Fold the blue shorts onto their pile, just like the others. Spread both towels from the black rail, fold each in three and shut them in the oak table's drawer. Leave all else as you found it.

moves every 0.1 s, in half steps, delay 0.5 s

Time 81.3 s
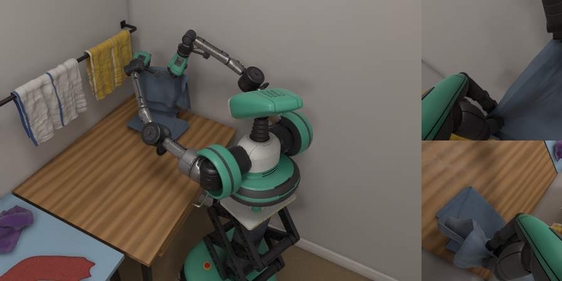C542 R479695575495579561454552428001t514534624i522550626m501550627r487549623l472549609e562675542 L438697593492580560476557421003t518468625i521449626m508450627r487453622l472412610e464706475

hold
hold
R502498498500500500500 L502498498
hold
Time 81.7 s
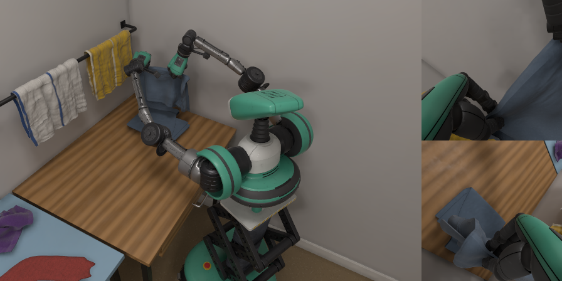C542 R479695574495579561454553429001t514534624i522550626m501550627r487549623l472549609e562675542 L438697592492579560476557421003t518468625i521449626m508450627r487453622l472412610e464706475

hold
hold
hold
hold
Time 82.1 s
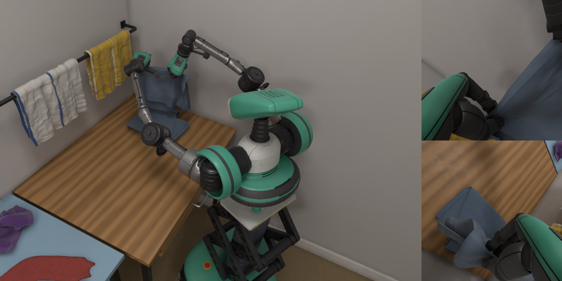C542 R479695574495579561454553428001t514534624i522550626m501550627r487549623l472549609e562675542 L438697593492579560476557421003t518468625i521449626m508450627r487453622l472412610e464706475

hold
hold
hold
hold
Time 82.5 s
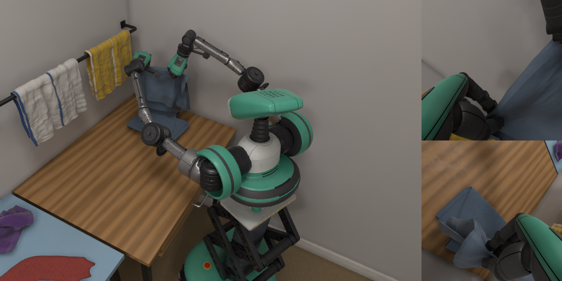C542 R479695574495579561454553428001t514534624i522550626m501550627r487549622l472549609e562675542 L439697593492579560477557421003t518468625i521449626m508450627r487453622l472412610e464706475

hold
hold
hold
hold
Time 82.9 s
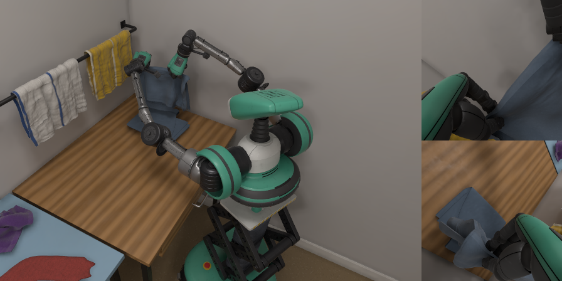C542 R479695574495579561454553428001t514534624i522550626m501550627r487549622l472549609e562675542 L439697593492579560477557421003t518468625i521449626m508450627r487453622l472412610e464706475

hold
hold
hold
hold
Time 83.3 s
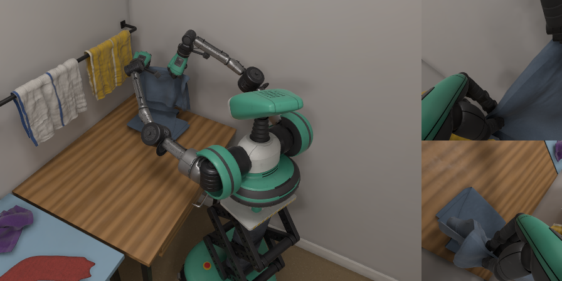C542 R479695574495579561454553428001t514534624i522550626m501550627r487549622l472549609e562675542 L439697593492579560477557421003t518468625i521449626m508450627r487453622l472412610e464706475

hold
hold
hold
hold
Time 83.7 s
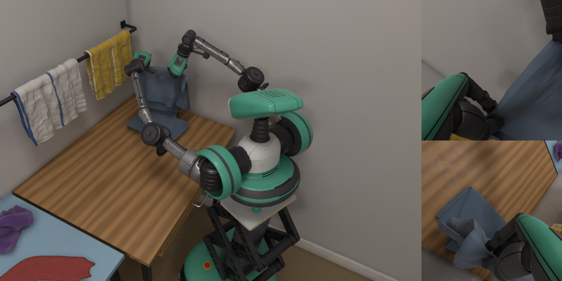C542 R479695574495579561454553428001t514534624i522550626m501550627r487549622l472549609e562675542 L439697593492579560477557421003t518468625i521449626m508450627r487453622l472412610e464706475

hold
R505500510504502498500 L505500510504496502500
R509502522508502496500 L511502523506494504500
R511504525508502496500 L514506529508492504500
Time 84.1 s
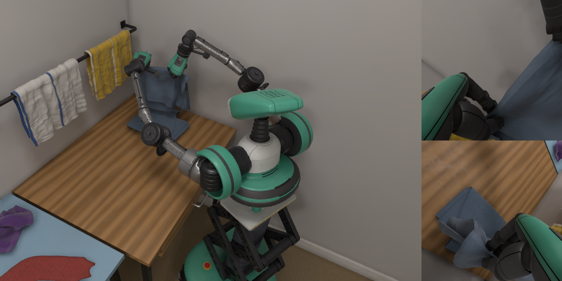C542 R479695574495579561454553428001t514534624i522550626m501550627r487549622l472549609e562675542 L439697593492579560477557421003t518468625i521449626m508450627r487453622l472412610e464706475

R512504527508502496500 L514506529508490504500
R512504527508502496500 L514506529508490506500
R510504528508500496500 L514506527508492506500
R510504528510500495500 L514506527508492504500
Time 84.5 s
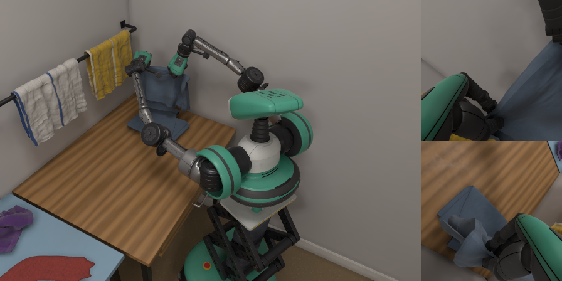C542 R479695576496578563455555430001t514534624i522550626m501550627r487548622l472549609e562675541 L439697594490578561478558422003t518468625i521449626m508450627r487453622l472412610e465706475

R510504528510502495500 L514506529508492504500
R512506527508502496500 L514506531508492506500
R512506527508502496500 L514506529508490506500
R511510525510502495500 L516510527508490504500
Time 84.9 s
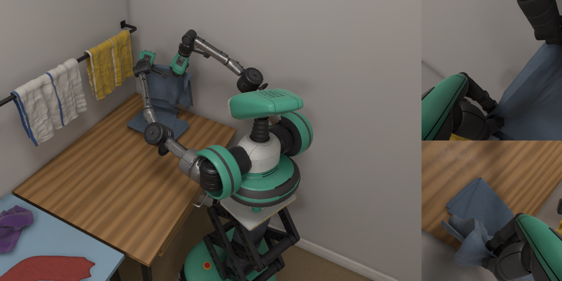C542 R481697582500574567456560433001t514534624i522550626m501550627r487548622l472549609e561676541 L442698601484574565481562424003t518468625i521449626m508450627r487453622l472412610e467708478

R511516523510500495500 L513516523508490504500
R511518523508500494500 L513518523508488504500
R513518523508500494500 L513516525508488504500
R513518521508500496500 L513516525508490504500
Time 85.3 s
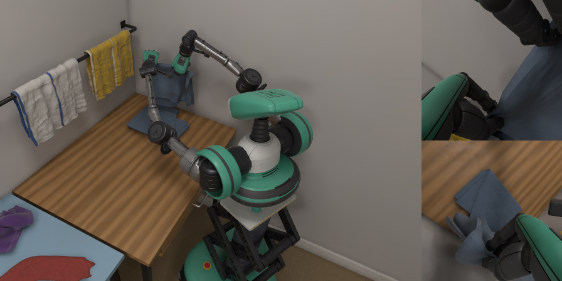C542 R484698589503570571458565437001t514535624i522550626m502550626r487548622l472549609e560677540 L445700608478570568483566427003t518468625i521449626m508450627r487453622l472412610e470709481

R513518519508500496500 L513516521506490504500
R509510512 L509510514
L502502504502498502500
R500498498
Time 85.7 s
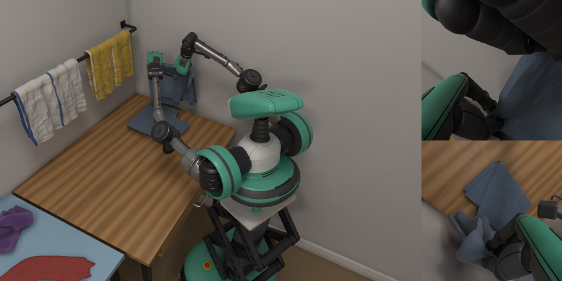C542 R486701595506566575461571441001t514534624i522550626m502550626r487548622l472549609e561678542 L447703613471566570488570429003t518468625i521449626m508450627r487453622l472412610e473711483

hold
hold
hold
hold
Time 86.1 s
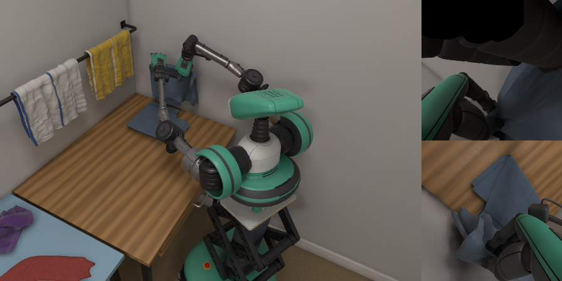C542 R488704599507563578463574444001t514534624i522550626m502550626r487547622l472549609e563680545 L450706618466563570491572431003t517468625i521450626m509450627r487453622l472412610e477713487

hold
hold
hold
hold
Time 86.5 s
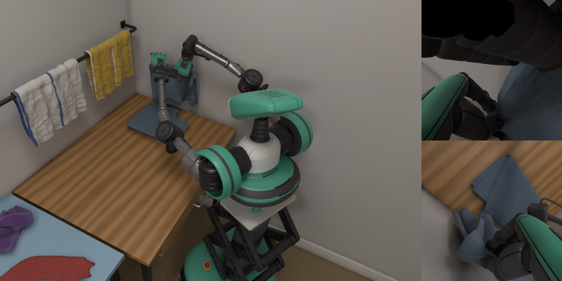C542 R488704598507562578463574444001t514534624i522550626m502550626r487547622l472549609e563680545 L450706617466562570490572431003t517468625i521450626m508450627r487453622l472412610e477713487

hold
hold
hold
hold
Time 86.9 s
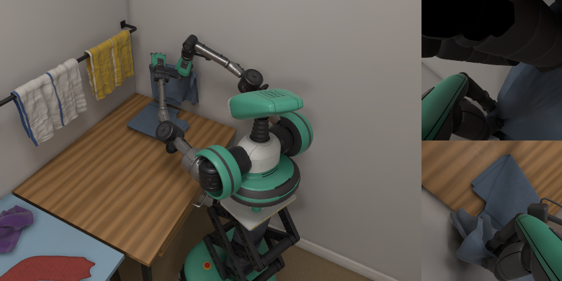C542 R488704598507562578463574444001t514534624i522550626m502550626r487547622l472549609e563680545 L450706617466562570490572431003t517468625i521450626m508450627r487453622l472412610e477713487

hold
hold
hold
R500510498502502500500 L498508498
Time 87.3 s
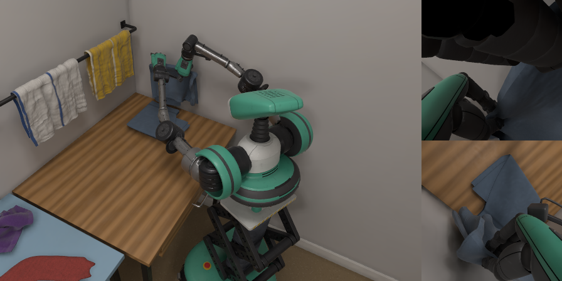C542 R488704598507562578463574444001t514534624i522550626m502550626r487547622l472549609e563680545 L450706617466562570490572431003t517468625i521450626m508450627r487453622l472412610e477713487

R498520496 L496518498
R498524496 L494522498500498502500
R498522496 L494522496500500502500
R495520488498504500500 L491522486498506498500
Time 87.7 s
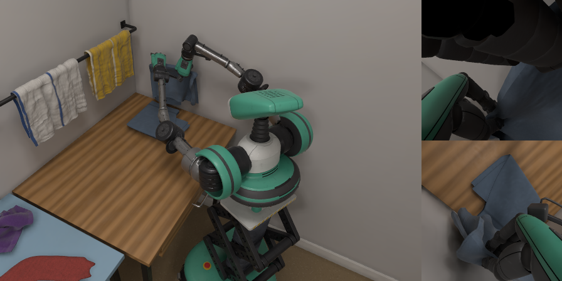C542 R488704598507562578463574444001t514534624i522550626m502550626r487547622l472549609e563680545 L450706617466562570490572431003t517468625i521450626m508450627r487453622l472412610e477713487

R491518476496504500500 L487518477496512496500
R486518471496504500500e498500496 L480516471494514494500
R486518473496504500500 L480518471494514494500
R488520473494504502500 L484520473494512496500
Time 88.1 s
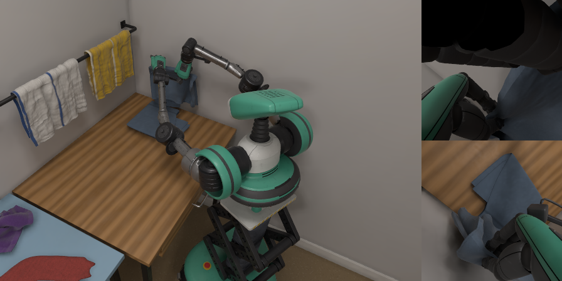C542 R487708598508562578463574445001t514534624i522550626m502550626r487547622l472549609e564681546 L449710617465562570490572431003t517468625i521450626m509450627r487453622l472412610e477715486

R489524475494502502500 L487522475494510496500e481506479
R491524474494502502500 L487524475494508498500e481506481
R489524475494502504500 L487524475494508498500
R489526475492502504500 L487524475494508498500
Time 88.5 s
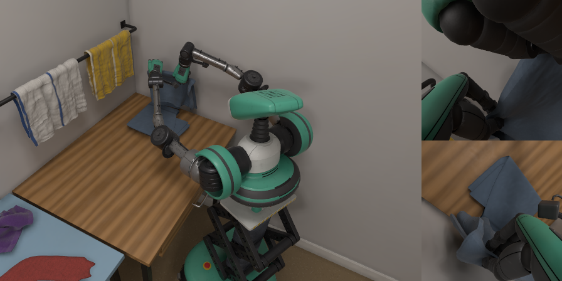C542 R485712594510564576462573444001t514535624i522551626m502550626r487547622l472549609e563682547 L447714613473566570487570430003t518468625i521450626m508450627r487453622l472412610e472717482

R489526475492502502500 L485524475494508498500
R489524475494502502500 L487524475494508498500
R487526475494502502500 L487522475494508496500
R489526475494502504500 L487524475494508496500
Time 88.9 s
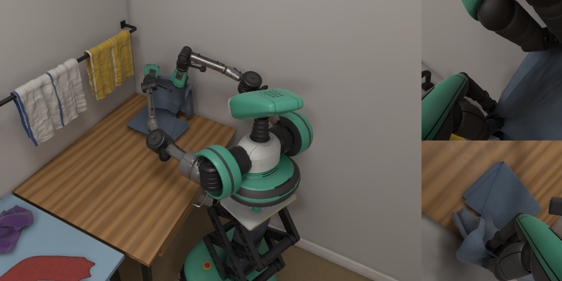C542 R483717589510567573460570441001t514535624i522551626m502550626r487547622l472549609e563684547 L444719608479569569483567428003t518468625i521450626m508450627r487453621l472412610e468718478

R488526473494502504500r501496498 L487524475494508498500
R489524475492502502500 L487522475494508498500
R489526475492502502500 L487522475494508498500
R489526475494502502500 L485524475494506498500
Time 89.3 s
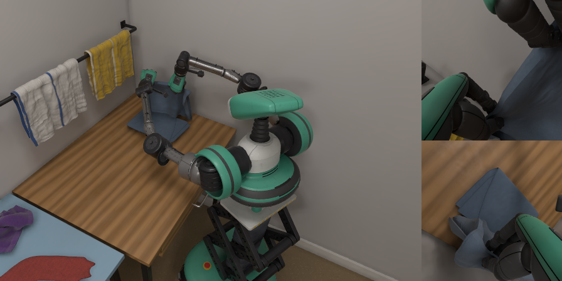C542 R480723584509571570458566438001t514535624i522551626m502550626r487547622l472549609e563686548 L441725603484573567480564426003t518468625i521450626m508450627r487453621l472412610e466721474

R489522479494502502500 L487522477496506498500
R493514486 L493512484498506498500
hold
R502498498500500502500
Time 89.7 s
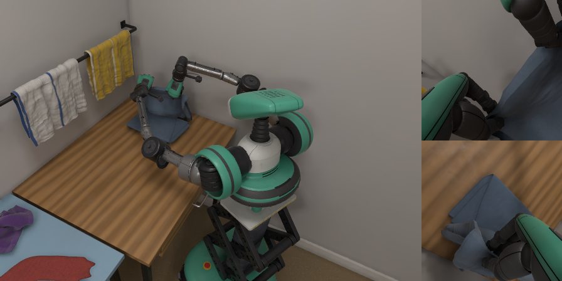C542 R478729579508575566456562435000t514535624i522551626m502550626r488547621l472549609e562689548 L439731598489576564477561424003t518468625i521450626m508451627r487453621l472412610e464724472

L500496500500500500500
hold
hold
L500498498
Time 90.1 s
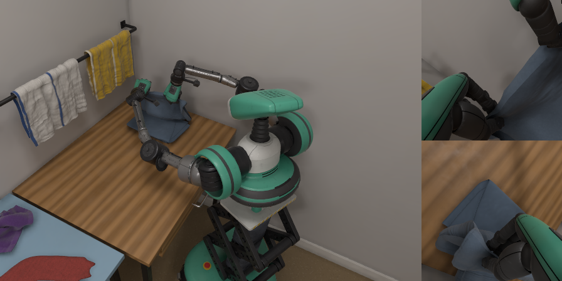C542 R475733575508577563455559434000t514535624i522551626m502550626r488547621l472549609e561691548 L437735594492578562475559423003t518468625i521450626m508451627r487453621l472412610e463725470

hold
R497506490498500500500 L497506490498502500500
R493516478494500502500 L491516478494504498500
R488522471494502502500 L486522471494506498500
R488524471494502502500 L484522469494508498500
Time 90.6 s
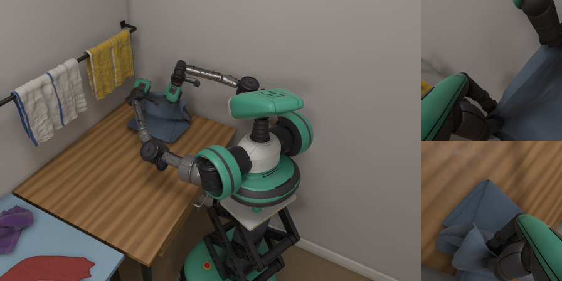C542 R476733575507577563454559434000t514535624i522551626m502550626r488547621l472549609e562691548 L437735594492578562475559423003t518468625i521450626m508451627r487453621l472412610e463725470

R488524469492500504500 L484524471494508498500
R490522470492500504500 L486524471492506496500
R490524472492502502500e496506498 L486524469492506496500
R490524470492502502500 L486522469494508498500
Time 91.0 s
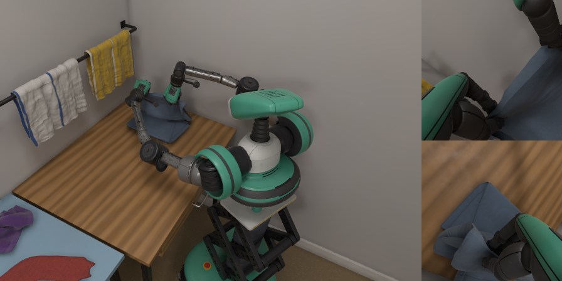C542 R475734573507578562454558432000t514535624i522551626m502550626r488547621l472549609e561692548 L436736592493579561474557422003t518468625i521450626m508451627r487453621l472412610e463726469

R488522471492502504500 L484524469494508498500
R490524470494500504500 L484522469492506498500
R490522472494500502500 L486522471494506498500
R493522474 L488522473496504498500
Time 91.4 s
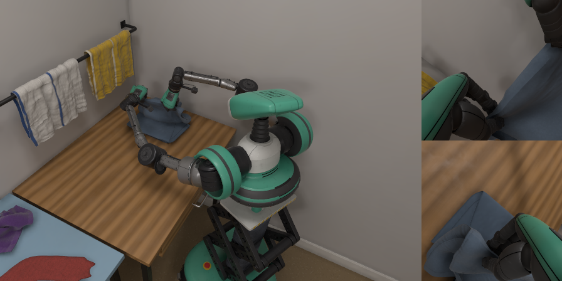C542 R472740566505582558452553430000t514535624i522551626m502550626r488547621l472549609e561695549 L433742585498582557471554421003t518468625i521450626m508451627r487453621l472412610e461727466

R493520476498500502500 L489522475496504498500
R491520476 L489520475496504498500
R491520476498502502500 L489520475
R493522476 L489520475498504500500
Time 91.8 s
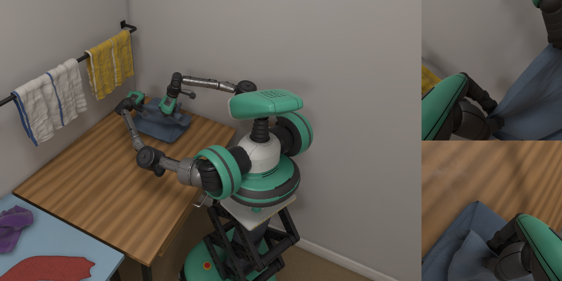C542 R470745560504585553451548427000t514535624i522551626m502550626r488547621l472549609e560697548 L431747579501585553468550420003t518468625i521450626m508451627r487453621l472412610e460728463

R493522476498500502500 L489520475496504500500
R493520476 L486520473496504498500
R493520478 L489520475e493500486
R493522480 L491522478e493504484
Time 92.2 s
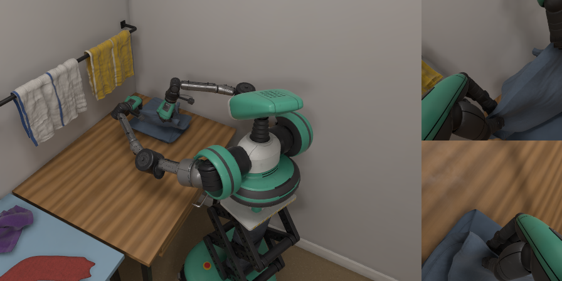C542 R468750554503586551451546426000t514535624i522551626m502550626r488547621l472549609e559700548 L429752574504586550466549419003t518468625i521450626m508451627r487453621l472412610e459730461

R493524480 L491522478
R493524480 L491522478
R495514488 L493514486
R500506496 L496504494
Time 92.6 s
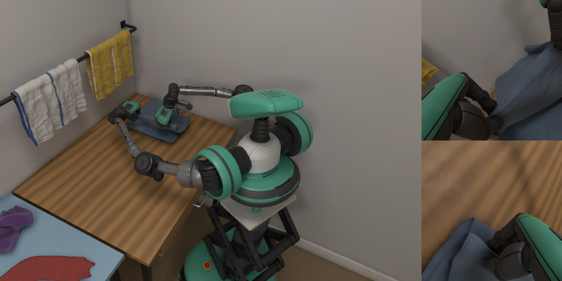C542 R466754549502587550450544426000t514535624i522551626m502550626r488547622l472549609e558702547 L426757569506587548465547419003t518468625i521450626m508451627r487453621l472412610e459732458

hold
hold
L498500498
hold
